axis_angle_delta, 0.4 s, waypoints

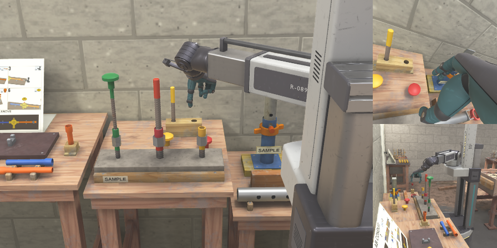R 568 419 999, 12 10 -99, 84 -53 5, 69, tips 15 6 122, 24 90 123, 6 89 123, -9 32 78, -18 32 70. Base. Camera -830 449 1566, 90 1 -43, 0 -100 -2

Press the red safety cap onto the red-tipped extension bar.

position: 8.0 -3.1 -13.7; rotation: -0.53 0.58 0.62 11.6; gripper: 6.9; thumb: 0.0 0.0 0.0; index: 0.0 0.0 0.0; middle: 0.0 0.1 0.0; ring: 0.0 0.0 -0.1; little: 0.0 0.0 0.0
base: 0.0 0.0 0.0
